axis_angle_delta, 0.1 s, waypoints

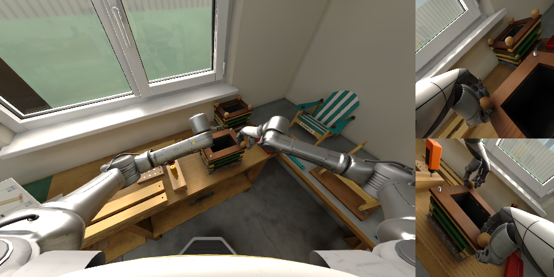R 614 -203 186, 1 0 -100, 76 65 1, 39, tips 14 23 134, 25 78 135, 7 78 136, -11 79 132. L 669 30 190, 0 0 -100, -99 -14 0, 32, tips 15 -27 134, 24 -74 135, 6 -76 136, -12 -72 132. Base. Head 0 49. Camera 135 -2 786, 66 0 -75, 0 -100 0

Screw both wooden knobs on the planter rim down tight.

right position: 0.0 0.0 0.0; gripper: 3.9; thumb: 0.1 0.0 0.0; index: 0.0 0.1 0.1; middle: 0.0 0.0 0.0; ring: 0.0 -0.1 0.0
left position: 0.0 0.4 0.0; gripper: 2.8; thumb: 0.1 -0.3 0.1; index: 0.1 0.2 0.1; middle: 0.0 0.4 0.0; ring: 0.0 0.4 0.0
base: 0.0 0.0 0.0
head: -0.2 0.0
